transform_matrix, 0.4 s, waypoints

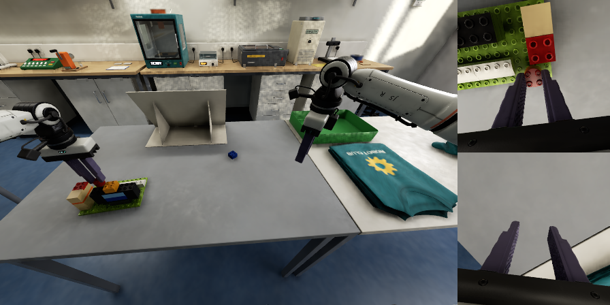R 500 -329 142, 0 0 -100, 68 -73 0, 45. L 586 411 53, 0 0 -100, -1 100 0, 25. Base. Head -9 41. Camera 153 -14 495, 74 -12 -66, -16 -99 0
right matrix: 0.733 0.680 0.003 0.500 0.680 -0.733 0.001 -0.329 0.003 0.001 -1.000 0.142; gripper: 0.045
left matrix: -1.000 -0.015 -0.002 0.586 -0.015 1.000 -0.001 0.411 0.002 -0.001 -1.000 0.053; gripper: 0.025
base: 0.000 0.000 0.000
head: -0.162 0.720

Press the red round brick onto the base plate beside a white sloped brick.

left matrix: -1.000 -0.015 -0.002 0.586 -0.015 1.000 -0.001 0.411 0.002 -0.001 -1.000 0.042; gripper: 0.000
